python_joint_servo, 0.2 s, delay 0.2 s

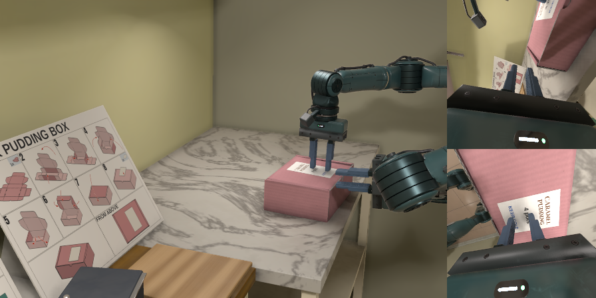R joints 85 14 -86 74 84 -91 -26, 524 -31 95, 1 0 -100, 100 -6 1, 29. L joints 71 39 -117 133 -31 -98 18, 441 116 118, 99 -7 -9, -9 -1 -100, 19. Torso joints 367. Base. Camera 223 1342 549, 37 -88 -29, -92 -39 1
right.servo_j([1.485, 0.237, -1.499, 1.292, 1.470, -1.589, -0.459])
right.gripper.move(0.029)
left.servo_j([1.237, 0.684, -2.042, 2.324, -0.546, -1.704, 0.309])
left.gripper.move(0.019)
torso.move(0.367)
base.move(0.000, 0.000, 0.000)

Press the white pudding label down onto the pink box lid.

right.servo_j([1.560, 0.359, -1.454, 1.443, 1.540, -1.674, -0.427])
right.gripper.move(0.050)
left.servo_j([1.234, 0.683, -2.044, 2.321, -0.549, -1.705, 0.311])
left.gripper.move(0.050)
torso.move(0.368)
